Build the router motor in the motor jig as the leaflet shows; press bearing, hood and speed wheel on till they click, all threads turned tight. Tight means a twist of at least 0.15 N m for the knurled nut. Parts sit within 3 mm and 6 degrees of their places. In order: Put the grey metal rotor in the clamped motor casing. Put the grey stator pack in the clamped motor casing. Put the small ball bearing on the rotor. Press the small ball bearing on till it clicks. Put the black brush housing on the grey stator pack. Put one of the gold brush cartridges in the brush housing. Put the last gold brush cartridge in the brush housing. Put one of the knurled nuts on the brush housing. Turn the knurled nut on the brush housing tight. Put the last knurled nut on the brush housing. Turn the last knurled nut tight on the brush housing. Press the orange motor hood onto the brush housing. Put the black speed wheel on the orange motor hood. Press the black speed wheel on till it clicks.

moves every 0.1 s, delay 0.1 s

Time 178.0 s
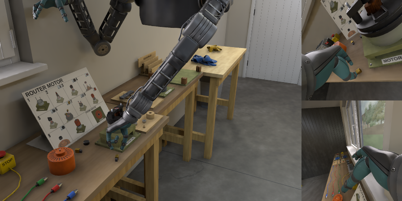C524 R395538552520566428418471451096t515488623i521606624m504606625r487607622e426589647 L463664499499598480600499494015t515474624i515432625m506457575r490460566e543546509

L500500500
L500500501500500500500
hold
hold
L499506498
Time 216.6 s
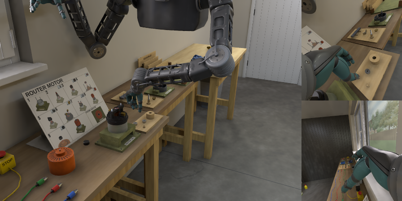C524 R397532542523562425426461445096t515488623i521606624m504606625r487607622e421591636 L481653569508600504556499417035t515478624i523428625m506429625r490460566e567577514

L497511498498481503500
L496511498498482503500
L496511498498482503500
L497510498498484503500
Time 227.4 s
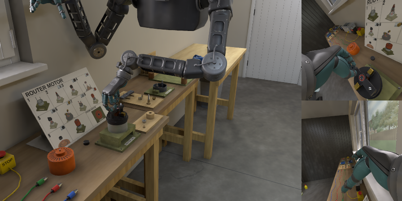C524 R397532542523562425426461445096t515488623i521606624m504606625r487607622e422590636 L456632528501600499578500563013t516469624i524440625m506442625r490457556e564584522

L501500501501551501500
L501500501501545500500
L501500501501541500500
L501500501501540500500
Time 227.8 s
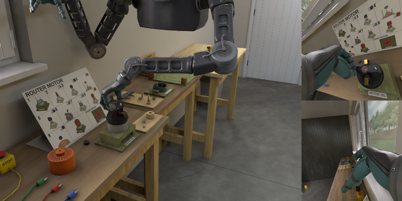C524 R397532542523562425426461445096t515488623i521606624m504606625r487607622e421591636 L456632528500600499600500493013t515468624i524440626m506441625r490457556e568570508

L501500501501539499500
L501500501501540499500
L501500501500542499500
L501500501500545499500
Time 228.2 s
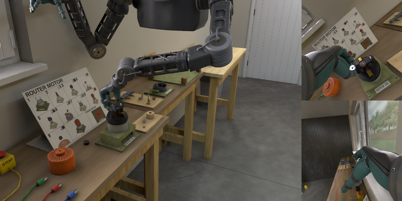C524 R397532542523562425426461445096t515488623i521606624m504606625r487607622e421591636 L456632528500600499580500439013t515468624i524440626m506441625r490457556e560563505

L501500500500550499500
L501500500500555499500
L501500500500557499500
L501500500500558499500e442484528
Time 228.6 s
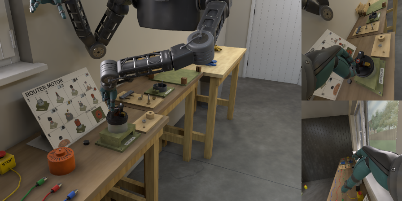C524 R397532543523562425426461445096t515488623i521606624m504606625r487607622e421591636 L456632528500600500520500402013t515468624i524440625m506441625r490457556e543561510

L501500499500558499500
L500500499499557500500
L500499499499548500500
L500499499499536499500
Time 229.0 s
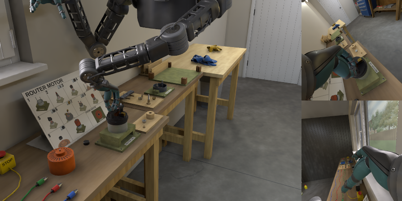C524 R397532543523562425426461445096t515488623i521606624m504606625r487607622e421591636 L456632528500600500440500420013t515469624i524441625m506441625r490457556e520555523

L500500499499522499500t503484494
hold
hold
hold
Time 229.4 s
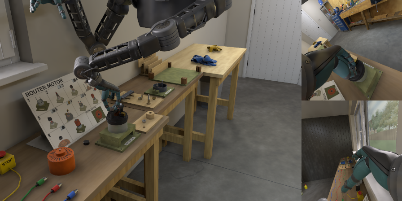C524 R397533543523562425426461445096t515488623i521606624m504606625r487607622e421591636 L456632529501600500416500446013t515469624i524441625m506441625r490457556e514554529

L500499499500497501500t501489497i499506498m500506498
L500499499500494501500t500497500i500501500m500501500
L500499499500489500500t500502500i500498500m500498500
L500499499500481500500t500503500i500496500m500497500
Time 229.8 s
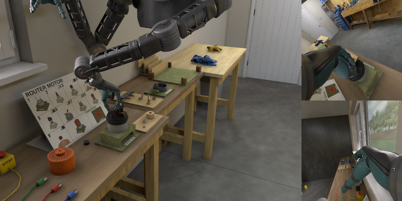C524 R397533543523562425426461445096t515488623i521606624m504606625r487607622e421591636 L456632529500600500418500442015t515470624i524440626m507440626r490457556e515554528

L500499499500465501500t501505499i500493499m500493499r500500501
L500499500500450501500t500505500i499493500m500493499r500502505e537511469
L501499500501443501500t500501500i499496500m500495500r500501505
L501500501501442501500m500499500r500501505
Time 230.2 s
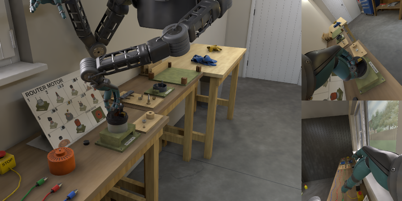C524 R397532542523562425426461445096t515488623i521606624m504606625r487607622e421591636 L456632528500600499462499408027t515475624i524433625m507433625r490458559e524557520

L500500501501442500500r500501505e558516474
L500500501501442500500r500501505
L500499501501445501500
L500499501501449502500e546505488
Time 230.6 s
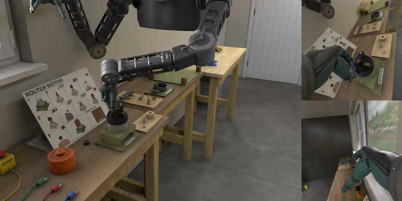C524 R397532542523562425426461445096t515488623i521606624m504606625r487607622e421591636 L456632528501600499543498410026t515474624i523432625m507433625r490459565e547563509

L500499502501453502500e539511497
L500499502501456501500e534524510
L500500502501457501500e528527515
L499500500500456500500
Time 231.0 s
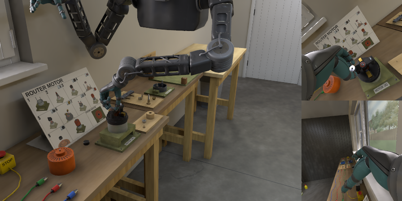C524 R397533543523562425426461445096t515488623i521606624m504606625r487607622e421591636 L456632529500600500590500457026t515474624i523432625m507433625r490459566e564569508

L500500499500456500500
L499500500500454501500
L499500500500448500500
L499500500500444500500
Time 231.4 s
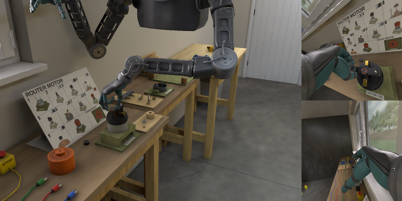C524 R397533542523562425426461445096t515488623i521606624m504606625r487607622e421591636 L456632528500600500598500522026t515474624i523432625m507433625r490459566e570579517

L500500500499443500500e477527540
L500500499499444500500e468518537
L499500499499443500500
L500500500500446499500e457509538
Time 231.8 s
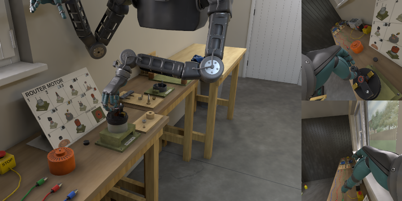C524 R397532542523562425426461445096t515488623i521606624m504606625r487607622e421590636 L456632528499600500550500586026t515474624i523432625m507433625r490459566e562591533

L500501502500457499500e463501524
L500500500500470499500e472495508
L501500500500485499500
hold
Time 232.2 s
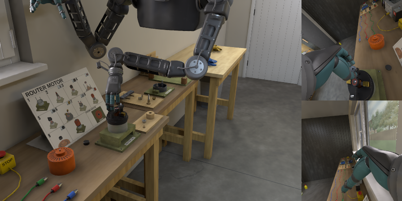C524 R397532542523562425426461445096t515488623i521606624m504606625r487607622e421591636 L456632528499600500496500600026t515474624i523432625m507433625r490459566e547592543

L500501501500500499500
hold
hold
L501501500t500496500i500505500m500504500e500498496
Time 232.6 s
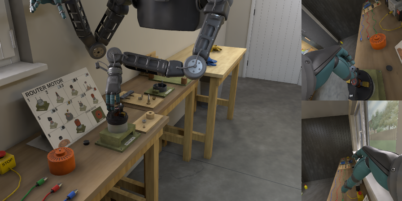C524 R397532543523562425426461445096t515488623i521606624m504606625r487607622e421591636 L456632528500600500495500600026t515474624i523432625m507433625r490459566e546592543

L500502500e500497494
L500502500t500496500i500505500m500504500e500497496
Lt500501500i500505500m500504500e500499498
L500500500500502500500i500505500m500504500
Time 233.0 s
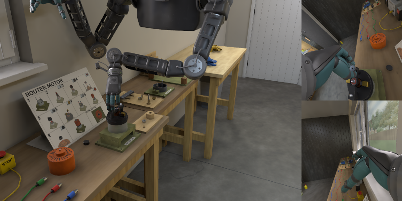C524 R397532543523562425426461445096t515488623i521606624m504606625r487607622e421591636 L456632528500600500496500600019t515471624i523438625m507437625r490459566e546591542

L500500500500504500500i500503500m500505500e503497492
L500500501500510500500i500500499m500505500e507496487
L500500501500518500500t500495499i500504499m500501499
L500500501500534500500t501489498i499507498m499504498r500500498
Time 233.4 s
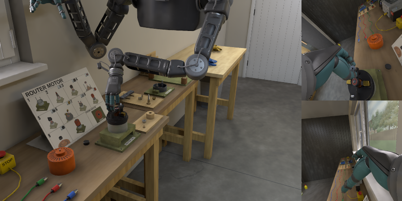C524 R397532542523562425426461445096t515488623i521606624m504606625r487607622e422590636 L456632528500600500506500600018t515473624i524439625m507440626r490459566e547590539

L500500501500549500500r500500497
L501500500500557500500m500505498
L501500501500558500500t500490497i498508497m500505497r500500497
L501500501500558500500t499489496i498509497m500506497r500500497
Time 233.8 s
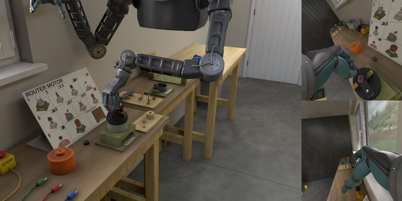C524 R397532542523562425426461445096t515488623i521606624m504606625r487607622e421591636 L456632528500600499570500571014t516469624i524440626m506440625r490459563e561586526

L501500501501557500500t499487496i498510497m500507497
L501500501501551500500i498511496r500500497
L501500501501545500500
L501500501501542500500m500508496r500499497
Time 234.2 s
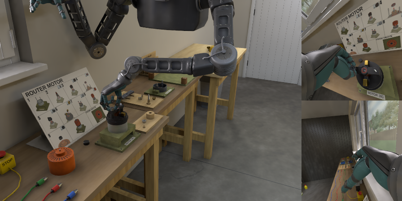C524 R397532542523562425426461445096t515488623i521606624m504606625r487607622e421591636 L456632528500600499600500501013t515468624i524440626m506440625r490459559e569574512

L501500500501540500500t501487496
L501500500501539499500
L501500500500539499500t502487496r500499499
L501500500500542499500
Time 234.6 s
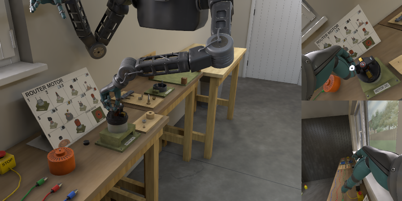C524 R397532542523562425426461445096t515488623i521606624m504606625r487607622e421591636 L456632528500600500584500446013t514469624i524441625m506440625r490458557e563564505

L501500500500545499500
L501500500500550499500
L501500500500555499500
L500500500500558500500
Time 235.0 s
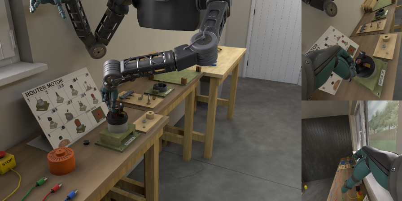C524 R397532542523562425426461445096t515488623i521606624m504606625r487607622e421591636 L456632528500600499531500405013t515469624i523441625m506440625r490457556e549562508

L500500500500558500500e442483527
L500500500500558499500
L500500499499557499500i499509497m499506498r500499499
L500499499499549500500
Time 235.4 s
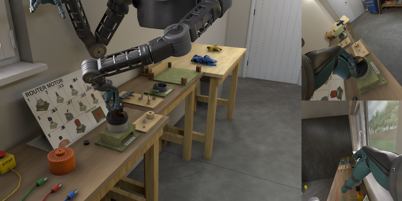C524 R397532542523562425426461445096t515488623i521606624m504606625r487607622e422590636 L456632529500600500449500414013t516469624i523441625m506441624r490457556e525557519

L500499499500537500500
L500500500500521500500
L500500500499508500500
hold
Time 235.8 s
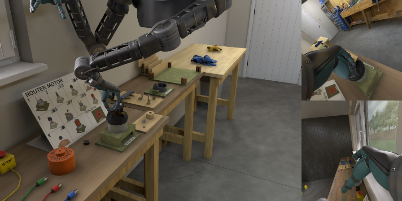C524 R397533542523562425426461445096t515488623i521606624m504606625r487607622e422590636 L456632528500600500416500446013t516469624i524441625m505441625r490456556e515554528

hold
L500499500500498500500t500491497i498506498m500503498
L500499500500495500500t500498500i500501500m500501500
L500499500500489500500t500501500i500499500m500499500
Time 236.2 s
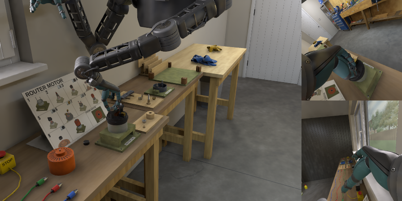C524 R397533543523562425426461445096t515488623i521606624m504606625r487607622e422590636 L456632528500600500417500444014t516470624i524441625m505441625r490456556e515554528

L500499500500481500500t500503500i500497500m500497500e508500489
L500499500500466500500t500504500i500496500m500496500
L500499500500451500500
L501500500501444501500t501500500i500497500m500496500e548515465
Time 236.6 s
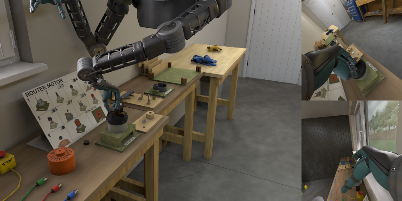C524 R397532543523562425426461445096t515488623i521606624m504606625r487607622e422591636 L456632528500600499444499417021t515474624i524437626m505437625r490456556e519554523

L501500500501442501500t500499500i500496500m500497500r500502504
L501500500501442501500m501497500r500501505
L500500500501443501500t499500500i499498500r500501505e557511478
L500499500501446501500r500501506
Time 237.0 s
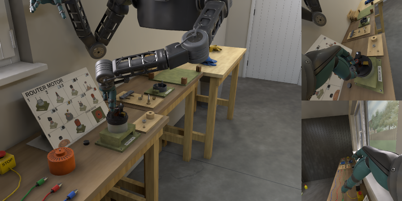C524 R397532543523562425426461445096t515488623i521606624m504606625r487607622e421591636 L456632528500600499524499403025t516473624i524433626m506433625r490458560e541561510

L500500501501451500500
L500500501501455501500r500501504
L500500501500458501500r500501502e529505496
L501500501500461500500
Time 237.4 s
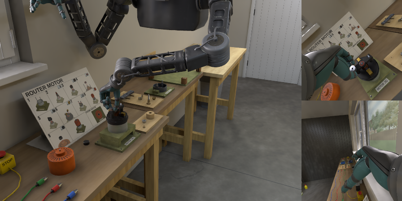C524 R397532543523562425426461445096t515488623i521606624m504606625r487607622e422590637 L456632528500600500581500442025t515473624i523433626m506433625r490459565e559563505

L500500501501461500500
L499499500500461501500
L500500500500460501500
L499500500500455500500
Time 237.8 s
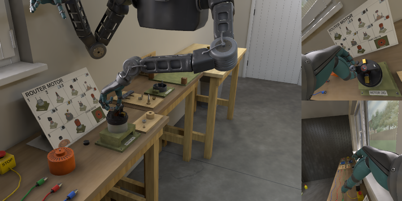C524 R397532542523562425426461445096t515488623i521606624m504606625r487607622e421591636 L456632529500600500600500494025t515473624i523433626m506433625r490460566e567567507

L499500500500448500500
L499500500500444500500
L500500499499442500500
L500500498499441500500e465524541
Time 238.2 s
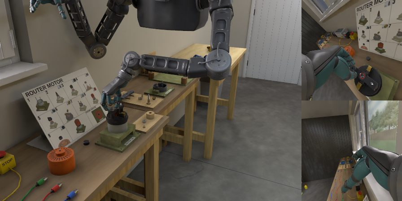C524 R397533543523562425426461445096t515488623i521606624m504606625r487607622e421591636 L456632528500600501577500564025t515473624i523433626m506433625r490460566e566582519

L499500500499441500500
L500500500500450499500
L500501501500462499500
L501501500500477499500
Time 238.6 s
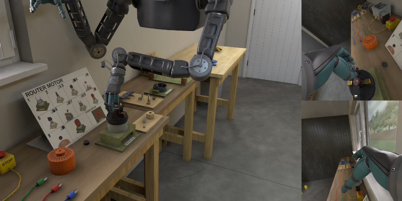C524 R397532543523562425426461445096t515488623i521606624m504606625r487607622e422590636 L456632528499600501510499600025t515473624i523433626m506433625r490460566e551590536

L500500501500490499500
hold
hold
Li500502500m500501500
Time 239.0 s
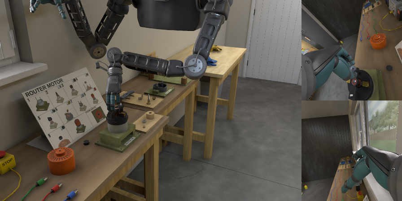C524 R397532542523562425426461445096t515488623i521606624m504606625r487607622e422590636 L456632528500600500495500600025t515473624i523433626m506433625r490460566e546590541

L500502500t500496500i500506500m500505500
L500503500
Lt500496500i500506500m500505500
Lt500501500i500506500m500505500
L500500500500502500500i500501499m500505500e501498495
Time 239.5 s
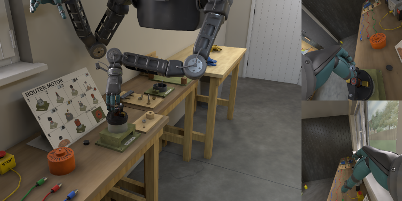C524 R397532543523562425426461445096t515488623i521606624m504606625r487607622e422590636 L456633528500600500495500600018t515471624i524438626m506438625r490460566e546590541

L500500500500505500500t500497499i500503499m500501499
L500500501500510500500t501489497i499505498m500502498r500500498
L500501501500518500500t501486496i499507498m500503497r500500497
L500500500500534500500t501488497m499505498r500500497
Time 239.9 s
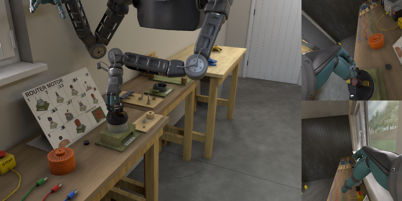C524 R397532542523562425426461445096t515488623i521606624m504606625r487607622e422590636 L456633528500600500503500600016t515470624i524440626m507439625r490460565e547590539

L500500500500549500500r500500497e536489463
L500500500500557500500r500500497
L500500501500558500500t501488497i498508497m500505498r500500497
L501501501500558500500t501486496i498509497m500506498r500500497e527470460
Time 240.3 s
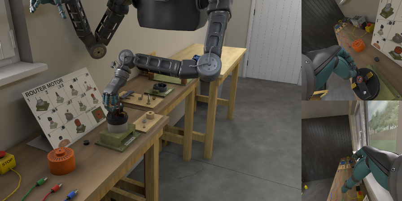C524 R397532542523562425426461445096t515488623i521606624m504606625r487607622e421591636 L456633528500600500562500579014t515469624i524440626m506440625r490460561e561586526

L501501501501557500500t501485495m500507497r500499497
L501500501501551500500i498510497
L501500501501545500500r500499498
L501501501501542500500t502486496r500499499
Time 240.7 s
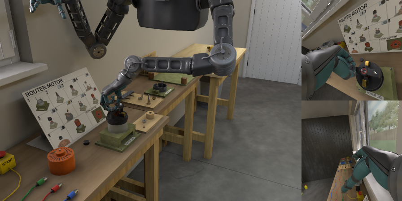C524 R397532542523562425426461445096t515488623i521606624m504606625r487607622e422590636 L456633528500600499600500509013t514468623i524440626m506440625r490459558e568573511

L501501501501540500500
L501501500501539500500t503486496r499499499
L500501500500539499500
L500501500500542499500
